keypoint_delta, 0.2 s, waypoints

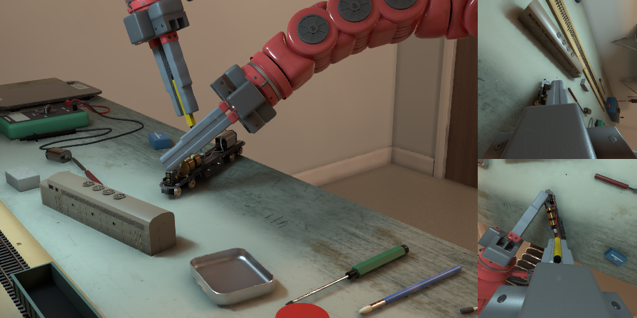R -78 193 801, 28 95 -15, -66 30 69, 10. L -90 241 711, -77 57 -27, -61 -78 11, 0. Camera 1140, -1 32 95, 100 3 0

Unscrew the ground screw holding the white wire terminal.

R500501500494502506506496493 L500501500500501500500501500
